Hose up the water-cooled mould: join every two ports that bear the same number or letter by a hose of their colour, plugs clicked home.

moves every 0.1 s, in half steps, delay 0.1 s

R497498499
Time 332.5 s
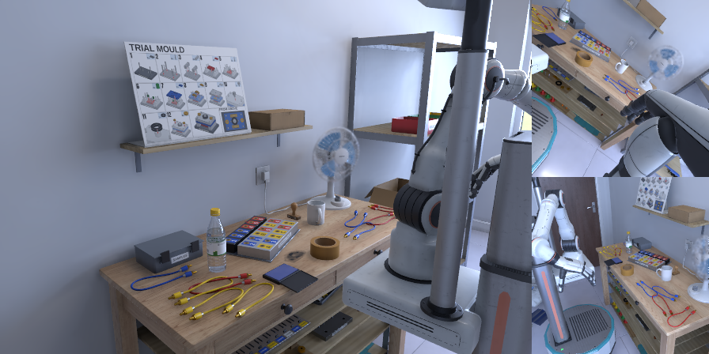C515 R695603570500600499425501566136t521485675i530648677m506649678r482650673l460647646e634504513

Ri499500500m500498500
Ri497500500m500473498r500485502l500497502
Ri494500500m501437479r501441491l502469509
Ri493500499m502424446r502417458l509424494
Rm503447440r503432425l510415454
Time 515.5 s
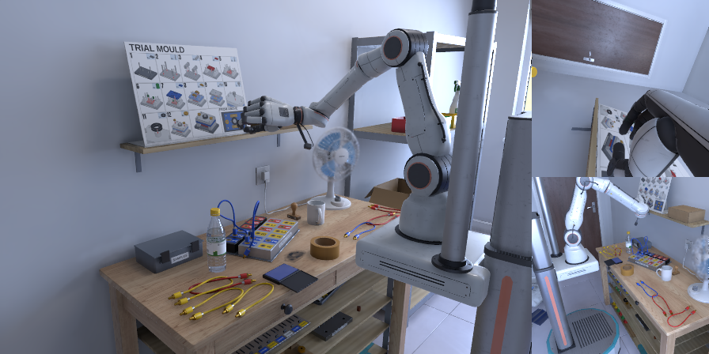C515 R476546602409529529461460417010t524544654i525589656m509562605r486557594l470556584e596483542

R499480489485532510500
R498488488484532509500
R498496483484530509500
R499506482482528508500
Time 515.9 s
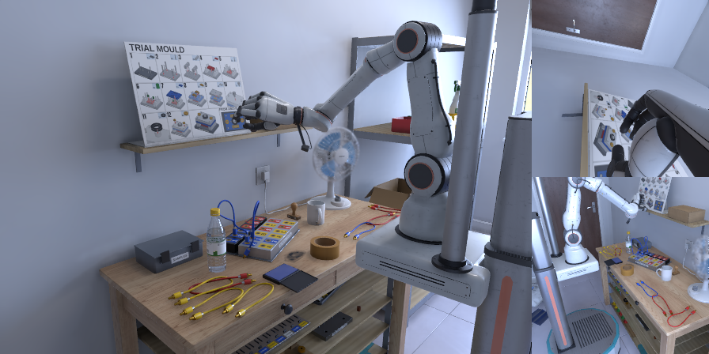C515 R475542601416527547446447434013t524542655i524591657m509562605r486557594l470556584e601480532

R500516479480528504500
R502524478479528503500
R503534476478526501500
R503542473477526496500
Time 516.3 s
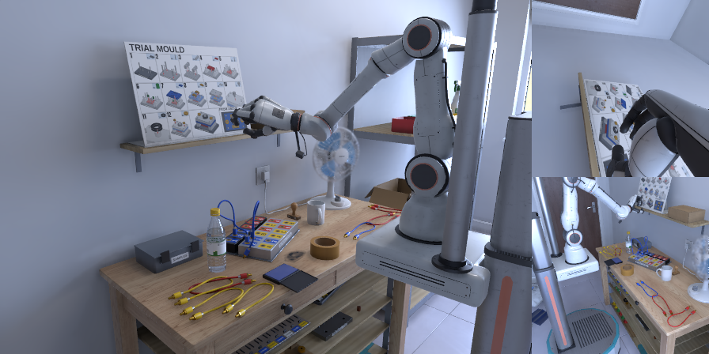C515 R475548597428535560435436459013t524542655i524591657m509562605r486557594l470556584e605478524

R507550471477526495500
R510556469477524495500
R513558470477522492500
R516562466476522490500
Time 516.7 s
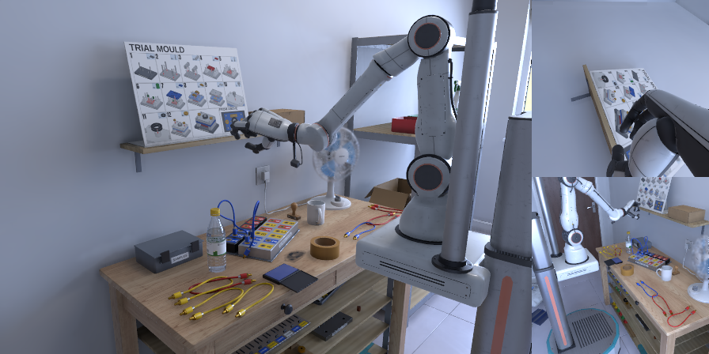C515 R477560592440547564428433482013t524542655i524591657m509562605r486557594l470556584e606478521

R517562465478522489500
R520564466481520490500
R523566467482520487500
R523566467482520487500
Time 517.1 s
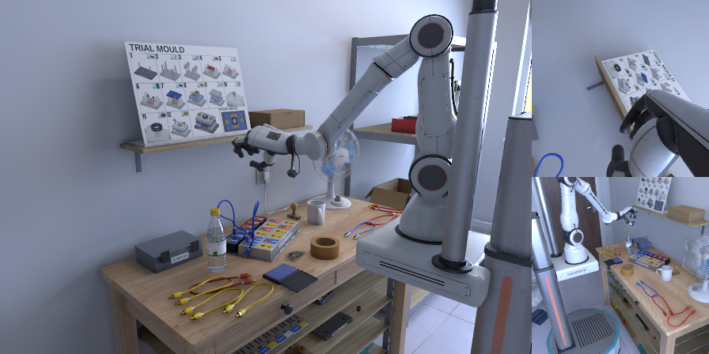C515 R482575584455562564422438504013t524542655i524591657m509562605r486557594l470556584e606478520

R523568467483518486500
R525576466485520485500
R525580466487520484500
R524582469490520485500
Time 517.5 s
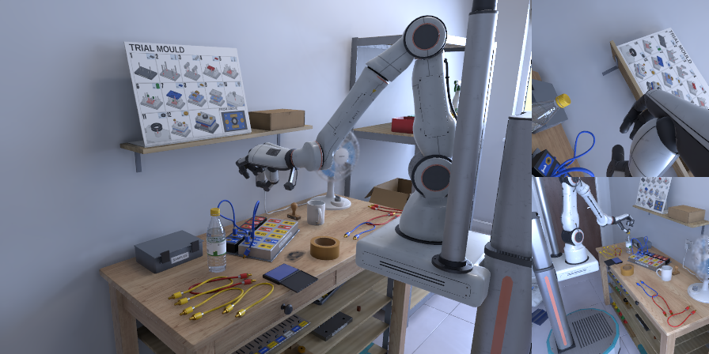C515 R488591577471573562418448523013t524542655i524591657m509562605r486557594l470556584e600479520

R520588473495518482500
R512592480502516478500
R494594489511510478500
R477590496516502480500
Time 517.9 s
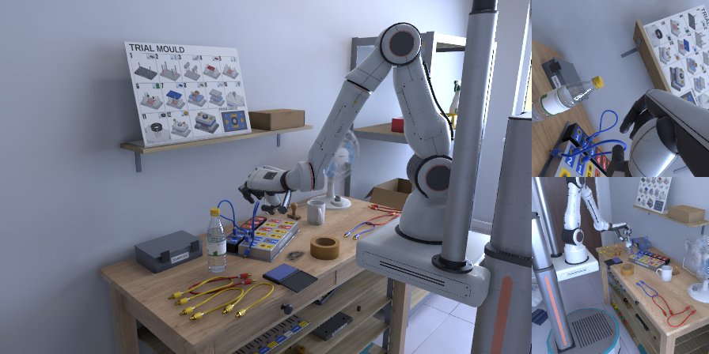C515 R492612571490577563415460535013t524542655i524591657m509562605r486557594l470556584e584483519

R470590500518498483500
R470586503515498490500
R479578503509500495500
R489564501504500498500
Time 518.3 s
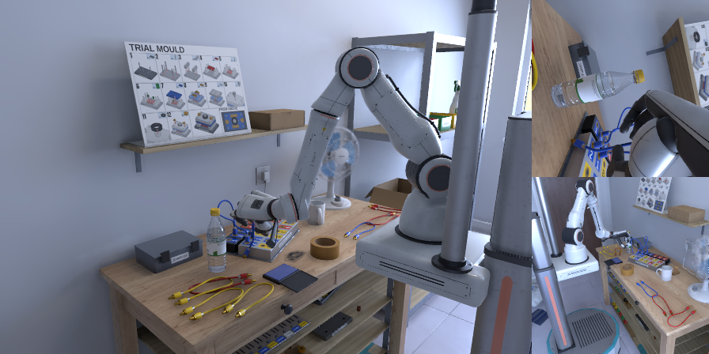C515 R486631572499569572411466531013t524542655i524591657m509562605r486557594l470556584e559497518

R497552499
R500540500
R500520500
R502506499
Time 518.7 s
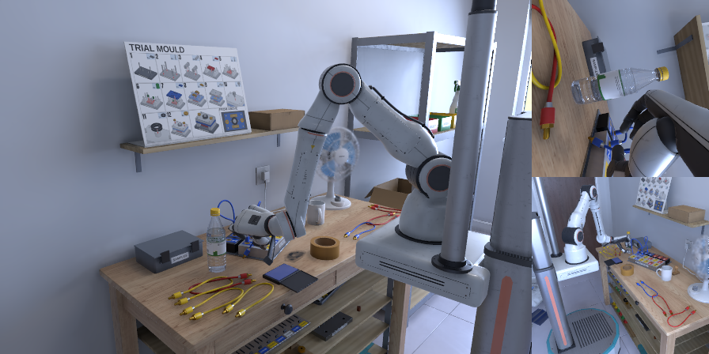C515 R485642572499568573411466531013t524542655i524591657m509562605r486557594l470556584e548507518

hold
hold
R503498501
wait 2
R504498503
hold
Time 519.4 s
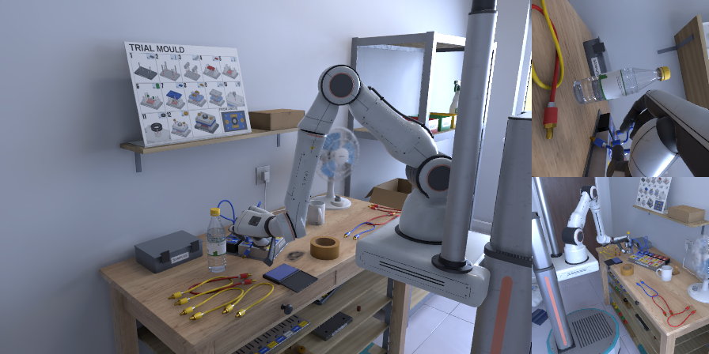C515 R485642572499569573411466530013t524542655i524591657m509562605r486557594l470556584e548507518

hold
hold
R498512508
R495524516498500501500
R495534523496500502500
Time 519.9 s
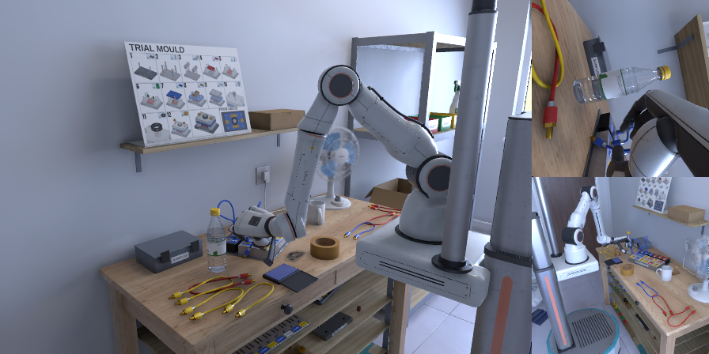C515 R484643573499569573411466530013t524542655i524591657m509562605r486557594l470556584e547508518

R496534525495498503500
R498530522
R498524517
R499518514
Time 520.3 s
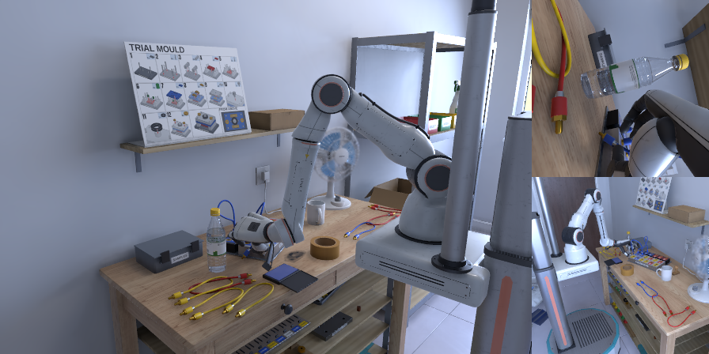C515 R483651578498571571411466531013t524542655i524591657m509562605r486557594l470556584e543514523

R501516513
R501512511
R502510508
hold
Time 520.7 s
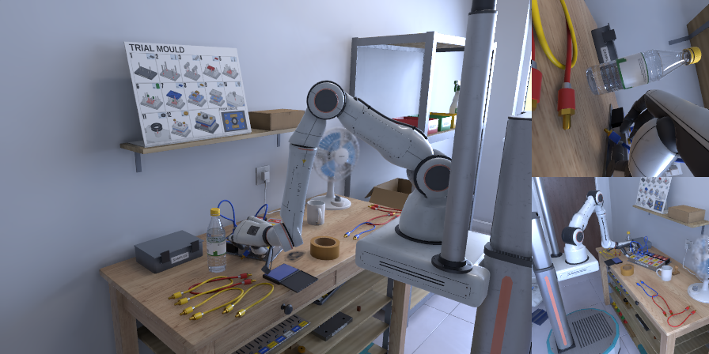C515 R482655580498571571411466531013t525543654i524591657m509562605r486557594l470556584e540518525

R503500505
hold
hold
R502504504t499504501i501497500
R502508504t499507501i501495500
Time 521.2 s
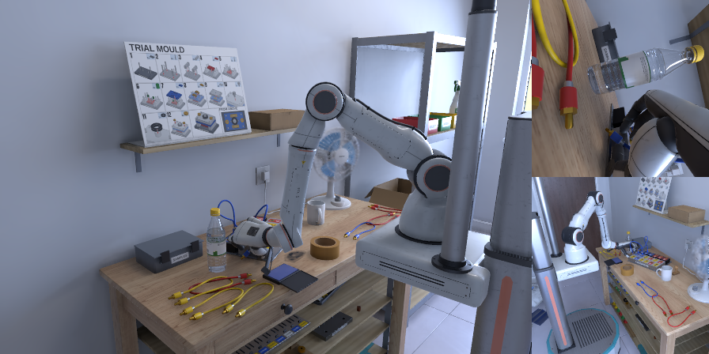C515 R482656581497571571411466531013t525543654i524591657m509562605r486557594l470556584e540518526

R502506504i501495500
Rt499503500i500495500
Ri500495500
Rt500498500i500499500
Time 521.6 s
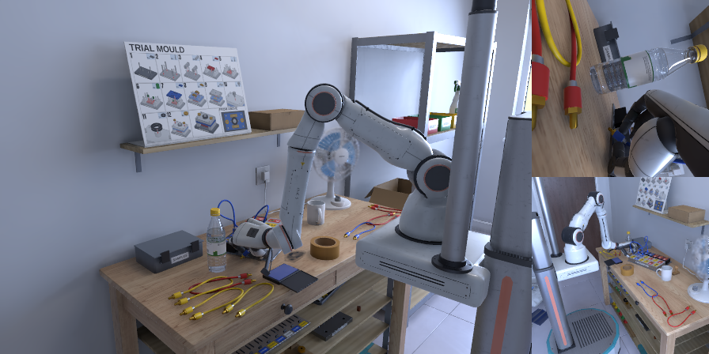C515 R482657581498571571411466531004t525548655i525586657m509562605r486557594l470556584e539519526

Rt500502499i501495498m500500499r500500499l500500499
Rt501508497i502491496m500500495r500500496l501500496
Rt501512495i502488494l501501496
Ri502489494m500500495r500500496l501501496
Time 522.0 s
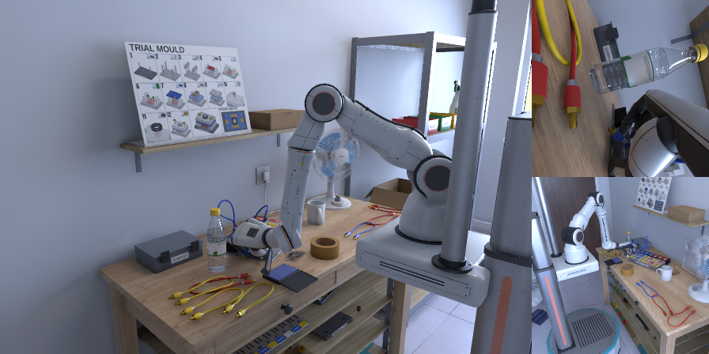C515 R482657581498571571411466531003t525548654i526583656m509562603r486557592l470556583e539519526

Ri502489495m500500496r500500496l501501496
Rm500500496r500500496
R503496501t501513494i502486493m500500496r500501496l500501497
R503486501t502523489i504477487m500500496r500501496l500501497
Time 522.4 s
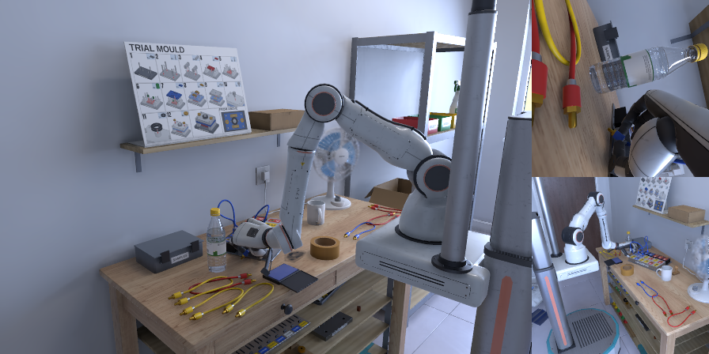C515 R482657581497571571411466531001t525550653i526583656m509562597r486557587l470557578e539519526

R504472500t504529485i506472482m500500496r499501496l500501497
R507456501499502503500t504529485i506472482m500501496r499501497l500501497
R512448500496506505500m500501497r499502498
R525448500490512510500m500501497r500502498l500501498
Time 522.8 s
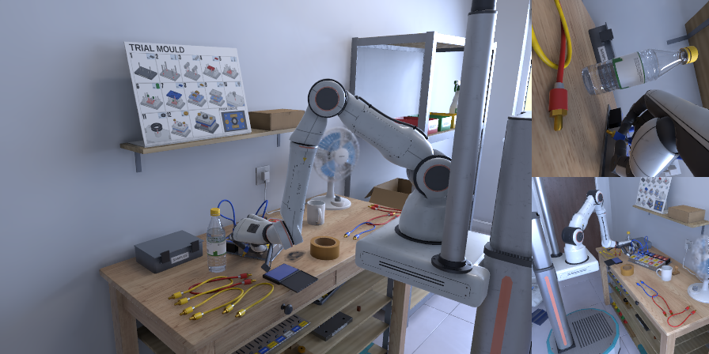C515 R482652581497571571412465531000t523552652i526581656m509562592r486558582l469558574e542515525

R538454498485518515500t507526486i506473483m500501498r500502498
R546468497485522518500t507523489i505477486m500501498r500502498
R546480497486524519500t507524488i505476485
R546488500487526521500t507527486i506473482
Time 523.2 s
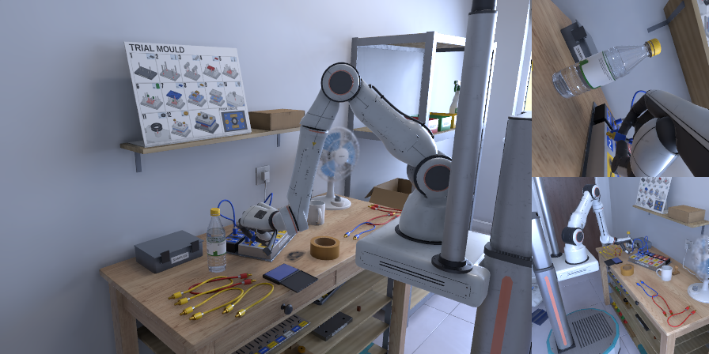C515 R490643580498577563420460545000t521552652i526581656m509564589r486560580l469559572e550505524

R546488500487526521500t508528485i507472481
R548488501489526522500i506472481m500500501
R548484503493528520500
R537470509498528508500
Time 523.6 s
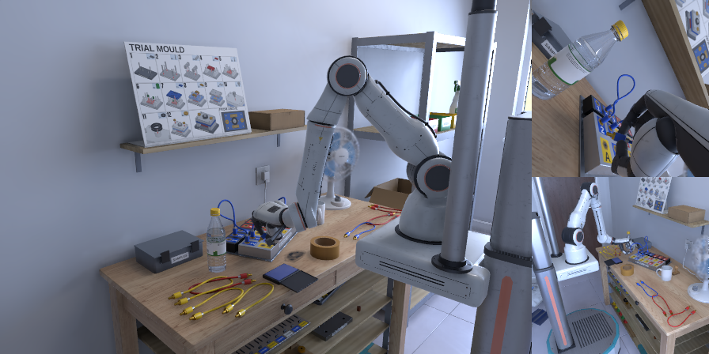C515 R499641580495583556438454563000t521552652i526581656m509564588r486561579l469559572e554501523

R523456513503526496500
R509460513503522485500
R495474512501516477500
R485484510497512474500
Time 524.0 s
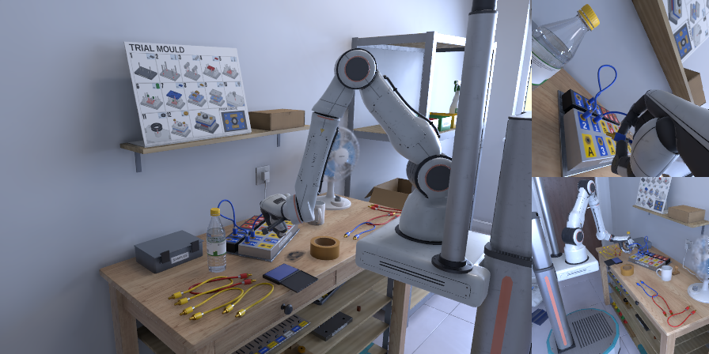C515 R505634582505583555451454574000t521552652i526581656m509564589r486561579l469559572e559497521

R480484509494510476500
R474480510489508481500
R468476513485506485500
R460470515479504491500
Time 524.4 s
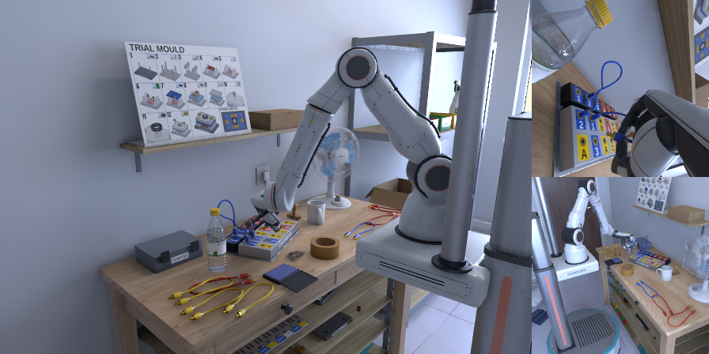C515 R502630584525583550450466580000t521552652i526581656m509564589r486561579l469559572e559496522

R452462517477502496500
R446454523478498501500
R440446528478496505500
R437438535478492510500
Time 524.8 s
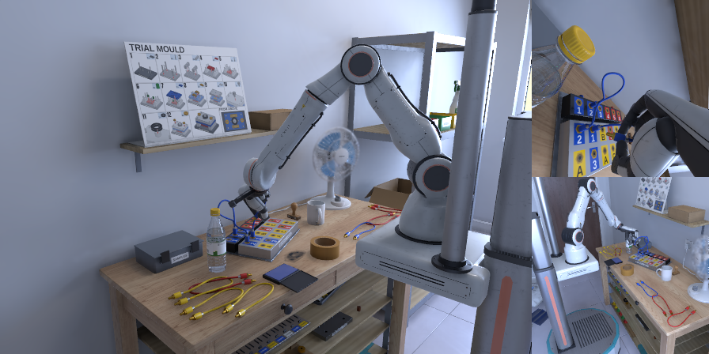C515 R492623587530589535451483585000t521552652i526581656m509564589r486561579l469559572e563494526

R435432540479488512500
R438436545483482511500
R442446548490478510500
R453466544496474505500
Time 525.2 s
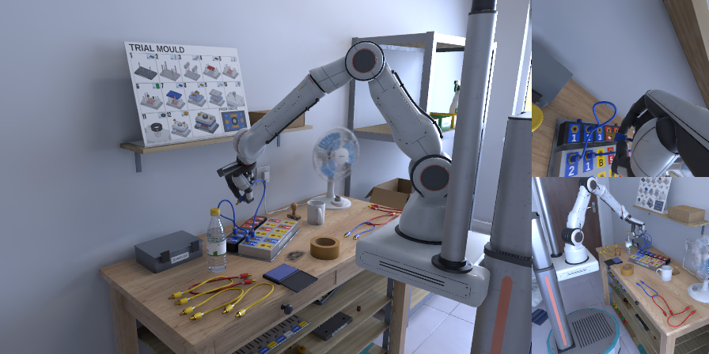C515 R477611595522595523444493583000t521552652i526581656m509564589r486561579l469559572e567492531

R465486535501472497500
R475508525504470491500
R485522515506468485500
R491530509507470484500
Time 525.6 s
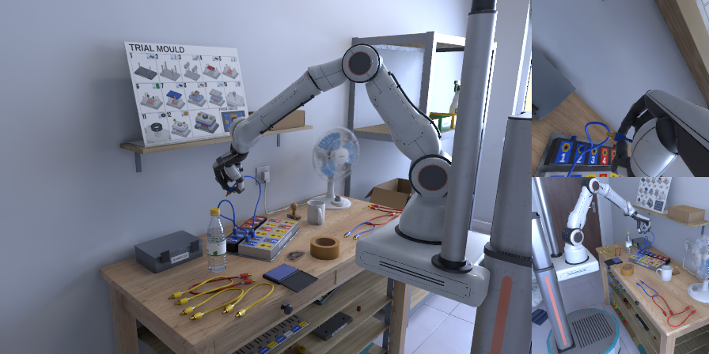C515 R468608603520595525429497570000t521552652i526581656m509564589r486561579l469559572e566494535

R495536507509470484500
R497540506508470482500
R498542505508472482500
R500544504508472482500
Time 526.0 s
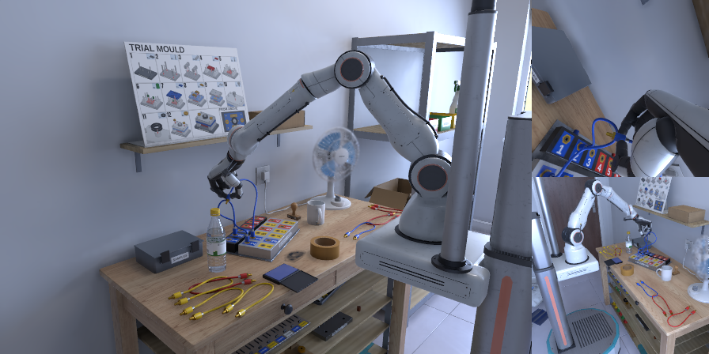C515 R466615605527589536415505552000t521552652i526581656m509564589r486561579l469559572e561498537

R502548504508472482500
R504552503508472482500
R504558500508472482500
R504562498508474482500
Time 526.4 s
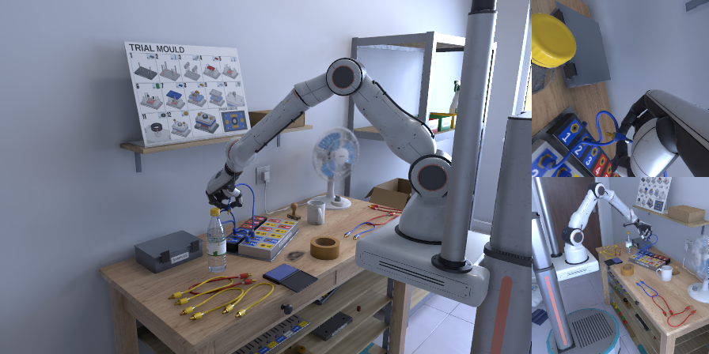C515 R466625607531583547407516533000t521552652i526581656m509564589r486561579l469559572e556503539

R504560498507478484500
R506552499504484491500
R506544499502490495500
R506536499
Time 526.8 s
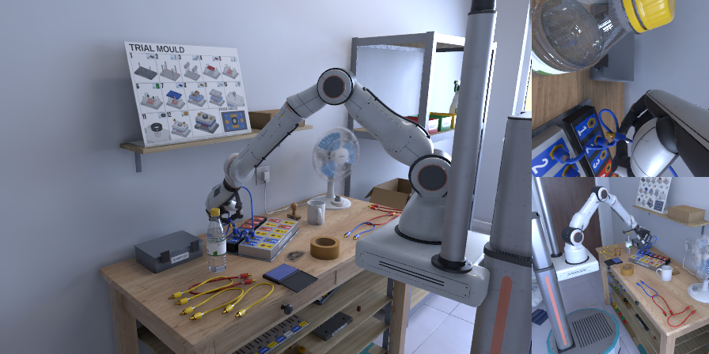C515 R466638607532576557405526519000t521552652i526581656m509564589r486561579l469559572e550509541

R506530499
hold
R505508502
R505504502
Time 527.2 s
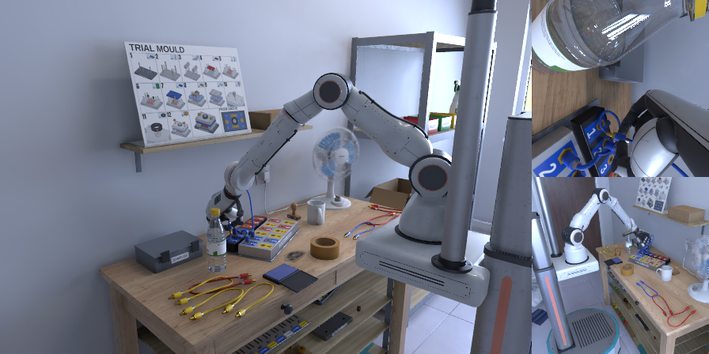C515 R466643607532576557405527517000t521552652i526581656m509564589r486561579l469559572e548512542

hold
R507502501501500502500
R504502500503494505500
R505502497507486508500
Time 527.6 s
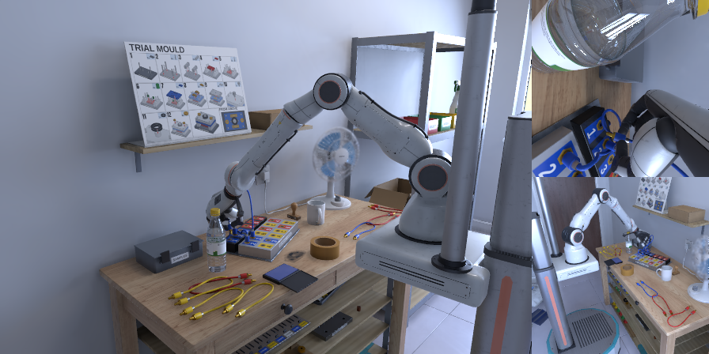C515 R466643607531575558405526517000t521552652i526581656m509564589r486561579l469559572e548512542

R505502497509484511500
R504502495507484512500
R504502495507484512500
R505502497507484512500
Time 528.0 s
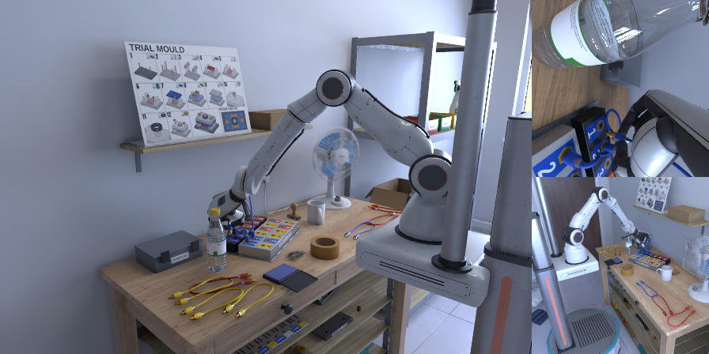C515 R465643607518574565402518507000t521552652i526581656m509564589r486561579l469559572e550510541

R505500497507482512500
R504500498509482513500
R503500496509480513500
R500500496510476515500
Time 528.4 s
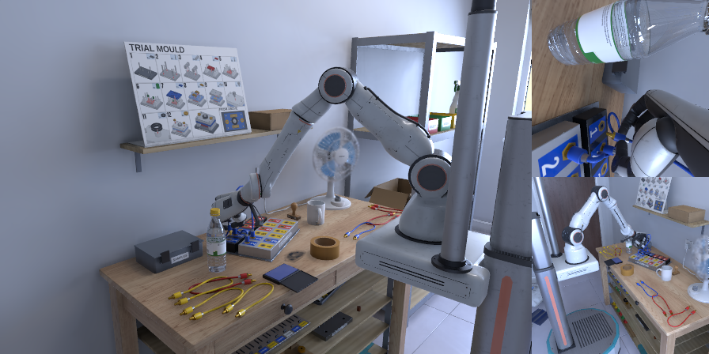C515 R464643606502570571401509494000t521552652i526581656m509564589r486561579l469559572e552508542

R500498496511474519500
R502498495507480517500
hold
R500496500
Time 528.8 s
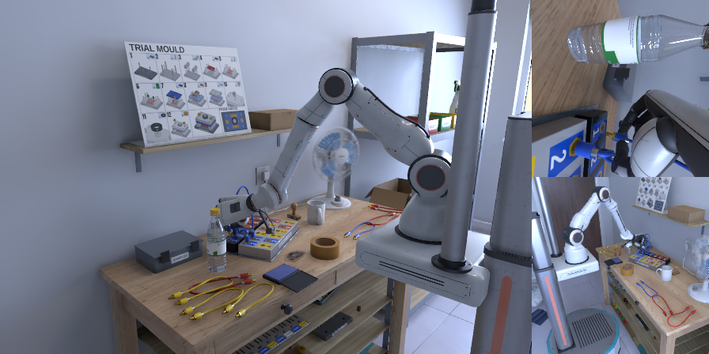C515 R462643605482564575403499477000t521552652i526581656m509564589r486561579l469559572e553509545

R500498500500500500500t507526487i505473483
Rt507522490i505477486m500501498r499502498l500501499
Rt506518492i503480489m500501496r499501497l500501498
R503498496t506515494i503484491r499501497
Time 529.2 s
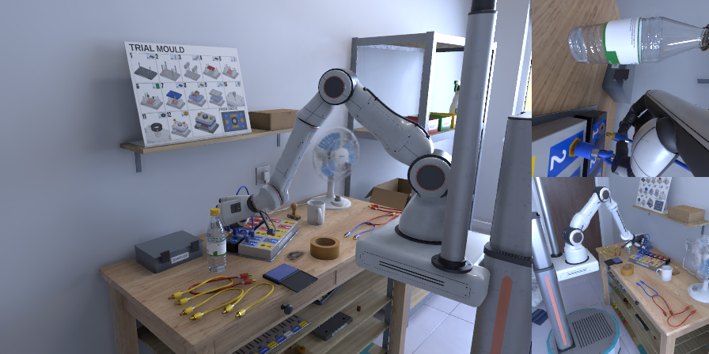C515 R462643605481564575403498476000t521552652i526581656m509564589r486561579l469560572e553509546

R503500494499500503500t505512496i502486493m500500499r500501499
R502500492t505513495m500499502r500500501l501499501
R502502492499500503500t505515494i503484491m500499503
R501504493t505519492i504480489r500500501l501499502
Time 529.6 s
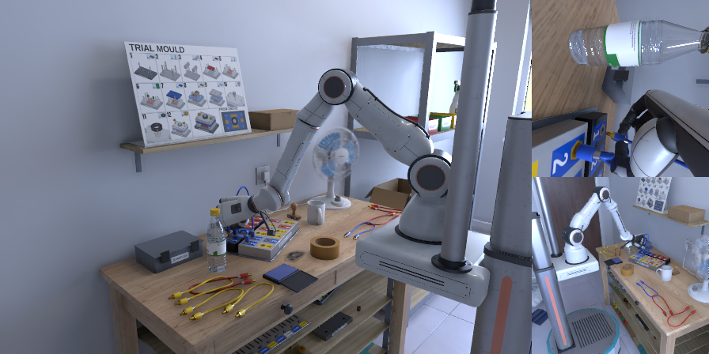C515 R462643604480564574403497477001t522551653i526582657m509565586r486562577l468560570e552509545

R503508496t504514494i502484491l500500501
R504510498t504515493i503483491
R504510498t504514494i503485492
R503508494l501500500
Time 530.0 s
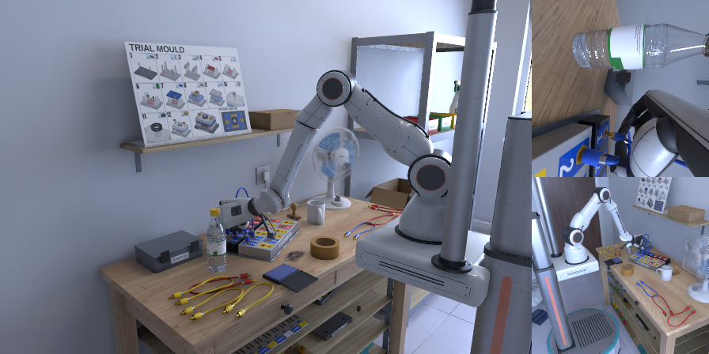C515 R462645603480564574403496477000t522551653i526581657m509564588r486562579l468560572e551510545

R506506490t505517493i504482490
R508506486t506520491i505479488
R509510484t506523489i503476485
R510512485t507525487i503473483
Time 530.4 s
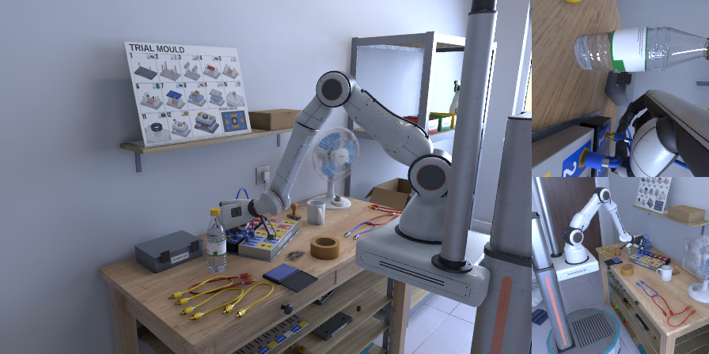C515 R462646601479563575403496476000t521552653i528582657m509564588r486562579l468560572e551511545

Rt509528485i507471480
R510508492t509529484i506469479
hold
hold
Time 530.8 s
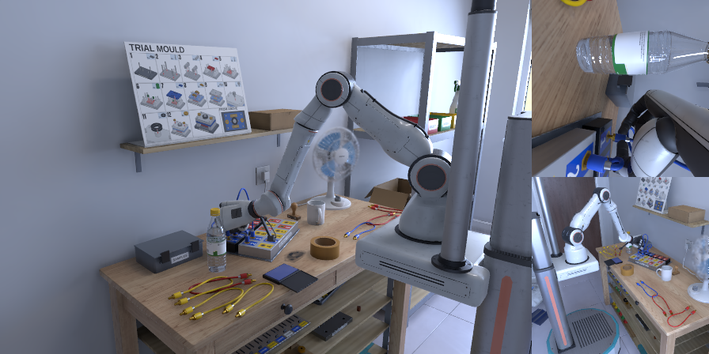C515 R462646600479563575403496477000t519553653i526582657m509564588r486562579l468560572e550511545

R510508492498502501500
R512508493497502506500
R514512492497500506500
R513518491
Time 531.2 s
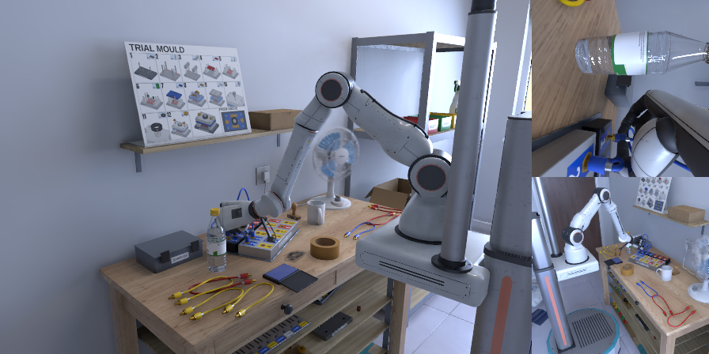C515 R462646600478563574403493477000t519554653i526582657m509564588r486562579l468560572e550511545

R513524491
R515530490
R518534490
R517532493
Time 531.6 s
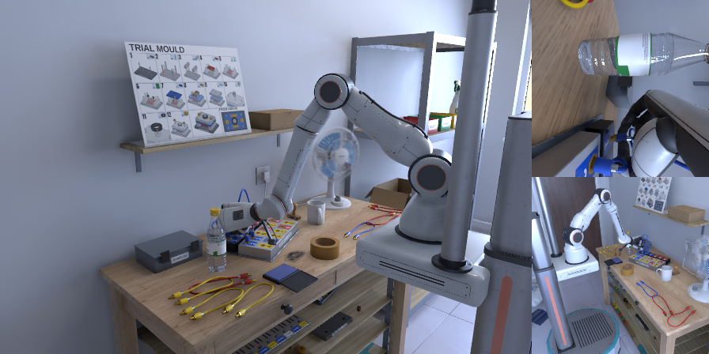C515 R462648599476563574403491477000t517554652i526582657m509564588r486562579l468560571e549513545

R515530494
R515526494500502500500
hold
hold
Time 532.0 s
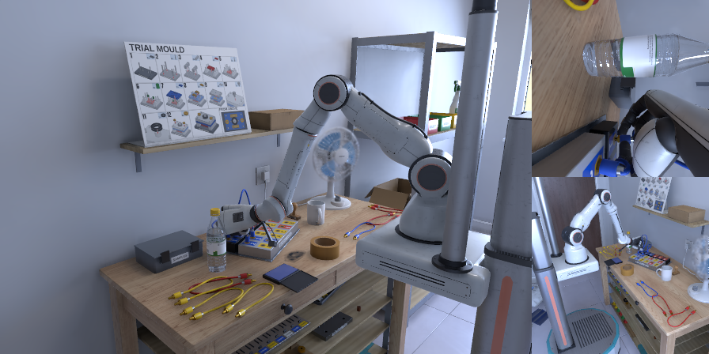C515 R462649599477564574403492477000t514554652i526581657m509564588r486562579l468560571e549513545

hold
hold
hold
hold
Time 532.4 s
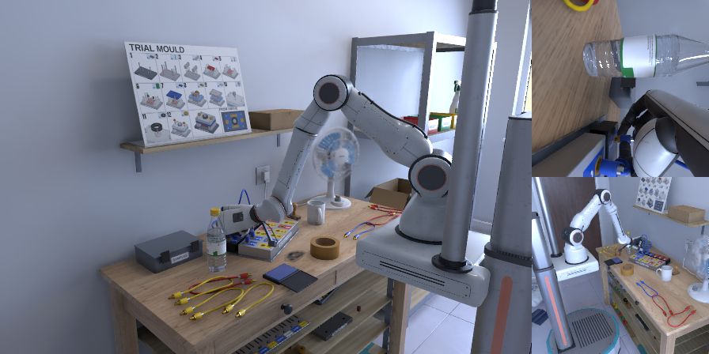C515 R462650599477564573403492477000t514554652i526581657m509564588r486562579l468560571e549513545

hold
hold
hold
hold
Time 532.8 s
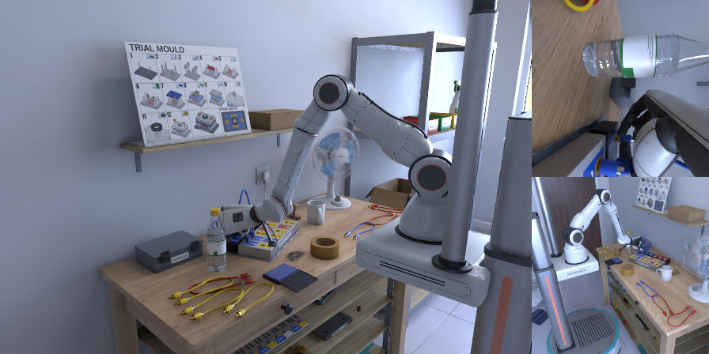C515 R462650599478564573403492477000t514554652i526581657m509564588r486562579l468560571e549513545

hold
hold
hold
hold
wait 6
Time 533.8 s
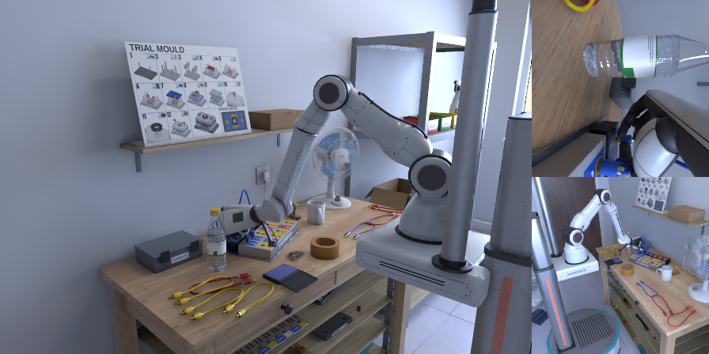C515 R462650599478564573403492477000t514554652i527581657m509564588r486562579l468560571e549513545

hold
hold
hold
hold
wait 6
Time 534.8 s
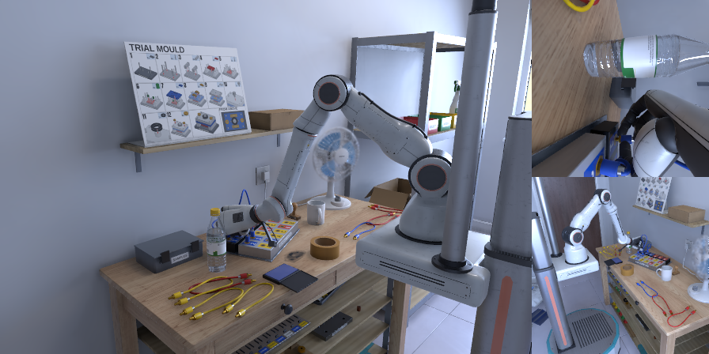C515 R462650599478564573403492477000t514555652i527581657m509564588r486562579l468560571e549513545

hold
hold
hold
hold
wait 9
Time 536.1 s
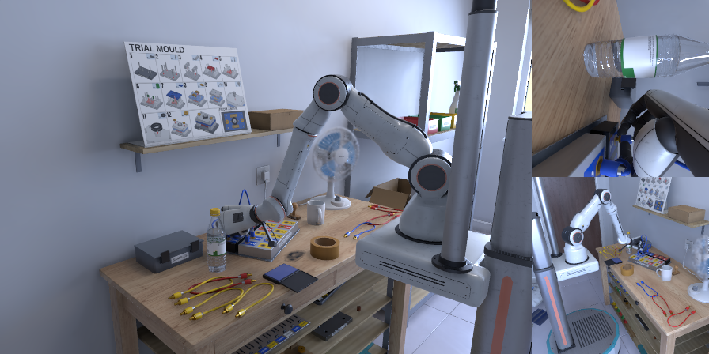C515 R462650599478564573403492477000t513555652i527581657m509564588r486562579l468560571e549513545

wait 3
R509508500t514525486i505472481m500500502r500499501l501499501
R505498502t511514493i502484490m500498507r500499502l501498505
R503498501t508498500i500500498m500498512r500498507l501497509
R504500500t506492502i499507500m499498514r500497513l501498507
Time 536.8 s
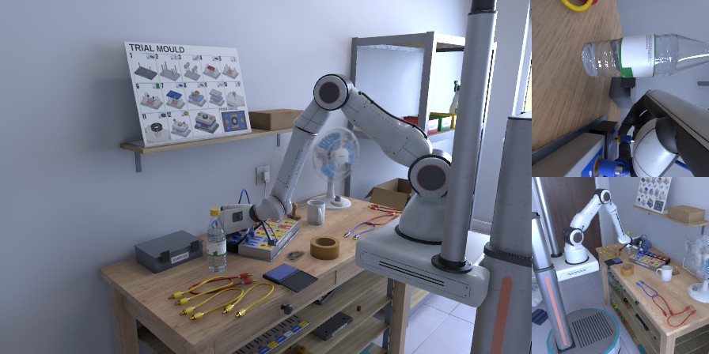C515 R462649599478565573403493477000t515553653i526581657m509563593r486561581l469558574e549513545

Rt507492501i499508500r500497511l501499505
R505504497t509492501i499507500m500500503l501499504
R506498499502500499500t510493501i499502500m500501501r500500503l501499505
R509488500503500496500t510494501r500500502l501500506
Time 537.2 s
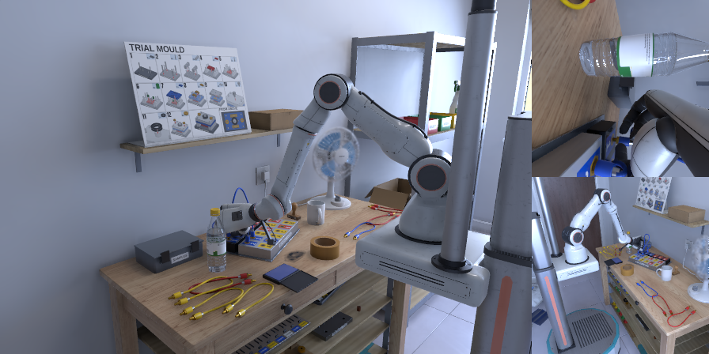C515 R462648599478564574403493477008t521546653i525590656m509561604r486557593l470556582e549513545

R508482502503500496500i500499500l501500505
R506478503503502496500t505497501m500500501
R504476503502502495500t502498501
R503480501502500495500i500499500
